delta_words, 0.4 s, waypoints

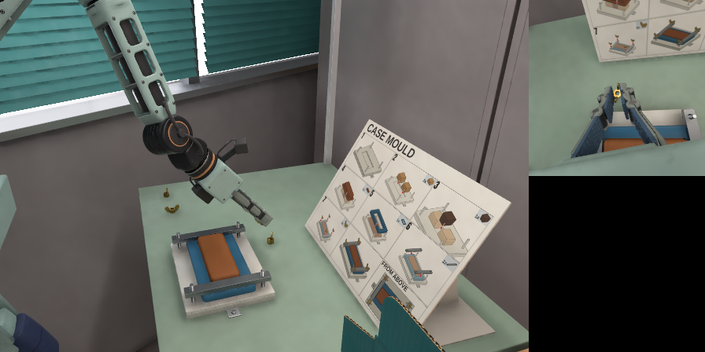R -12 469 806, 58 76 31, 47 0 -88, 14. Base. Camera 568, 0 42 91, 100 1 0

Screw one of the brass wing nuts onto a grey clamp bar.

R left 9 up 10 near 94 ccw 12 close 14 B500500500
